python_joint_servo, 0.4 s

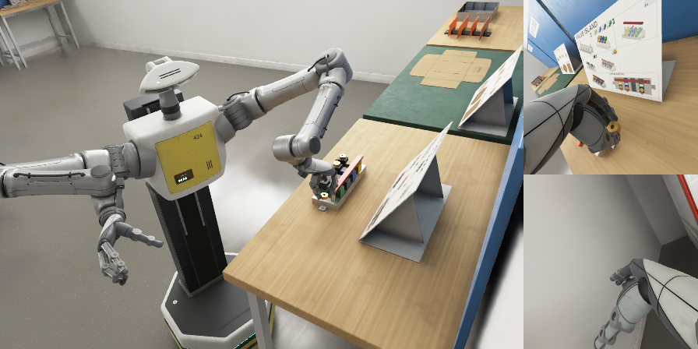R joints -50 114 65 144 -152 70 -11, 529 -325 301, 85 42 -31, 48 -86 17, 104, tips 9 -10 133, 25 112 135, 7 113 135, -11 113 131. L joints 108 68 -104 119 -96 98 -37, 495 282 128, 1 -1 -100, -26 -97 0, 17, tips 16 -34 134, 25 -67 135, 7 -67 135, -11 -46 60. Torso joints 677. Base. Camera 1237 -404 935, -70 43 -57, 59 80 -11
right.servo_j([-0.870, 1.995, 1.135, 2.517, -2.651, 1.223, -0.192])
right.gripper.move(0.104)
right.move_thumb(0.009, -0.010, 0.133)
right.move_index(0.025, 0.112, 0.135)
right.move_middle(0.007, 0.113, 0.135)
right.move_ring(-0.011, 0.113, 0.131)
left.servo_j([1.892, 1.179, -1.816, 2.082, -1.671, 1.708, -0.638])
left.gripper.move(0.017)
left.move_thumb(0.016, -0.034, 0.134)
left.move_index(0.025, -0.067, 0.135)
left.move_middle(0.007, -0.067, 0.135)
left.move_ring(-0.011, -0.046, 0.060)
torso.move(0.677)
base.move(0.000, 0.000, 0.000)

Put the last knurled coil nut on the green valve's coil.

right.servo_j([-0.869, 1.996, 1.135, 2.516, -2.650, 1.224, -0.192])
left.servo_j([1.889, 1.404, -1.856, 2.277, -1.669, 1.761, -0.544])
left.gripper.move(0.002)
left.move_thumb(0.015, -0.054, 0.127)
left.move_index(0.024, -0.058, 0.132)
left.move_middle(0.006, -0.058, 0.131)
